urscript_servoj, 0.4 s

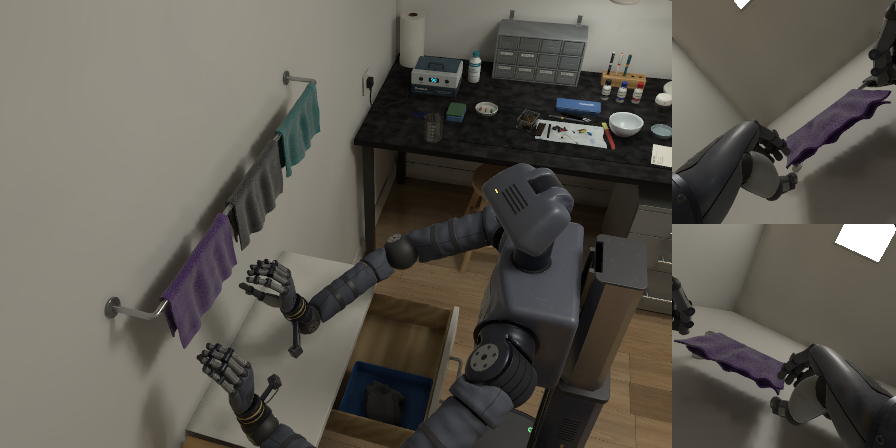R joints 63 -4 -80 54 -112 -76 135, 632 143 465, 79 30 54, -56 0 83, 27, tips 15 26 124, 21 67 125, 4 68 125, -13 68 122, -27 70 110. L joints 49 52 -62 79 -108 -81 156, 631 343 464, 83 -3 56, 56 5 -83, 26, tips 15 -26 124, 21 -68 126, 4 -68 125, -12 -68 122, -28 -70 109. Torso joints 633. Base. Camera 104 915 1458, 27 -68 -68, -95 -32 -6
servoj([1.0949, -0.0765, -1.3912, 0.9485, -1.9549, -1.3183, 2.3490]) # right
rq_move(185) # right
set_thumb([0.015, 0.026, 0.124]) # right
set_index([0.021, 0.067, 0.125]) # right
set_middle([0.004, 0.068, 0.125]) # right
set_ring([-0.013, 0.068, 0.122]) # right
set_little([-0.027, 0.070, 0.110]) # right
servoj([0.8530, 0.9008, -1.0756, 1.3840, -1.8889, -1.4147, 2.7168]) # left
rq_move(185) # left
set_thumb([0.015, -0.026, 0.124]) # left
set_index([0.021, -0.068, 0.126]) # left
set_middle([0.004, -0.068, 0.125]) # left
set_ring([-0.012, -0.068, 0.122]) # left
set_little([-0.028, -0.070, 0.109]) # left
set_torso([0.633])
set_base([0.000, 0.000, 0.0000])

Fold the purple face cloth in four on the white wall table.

servoj([1.1071, -0.0887, -1.4040, 0.9209, -1.9486, -1.3329, 2.3611]) # right
set_ring([-0.013, 0.069, 0.122]) # right
set_little([-0.028, 0.070, 0.109]) # right
servoj([0.8612, 0.8927, -1.0759, 1.3671, -1.8972, -1.4204, 2.7234]) # left
rq_move(184) # left
set_thumb([0.015, -0.026, 0.125]) # left
set_torso([0.634])
set_base([0.000, 0.000, 0.0001])
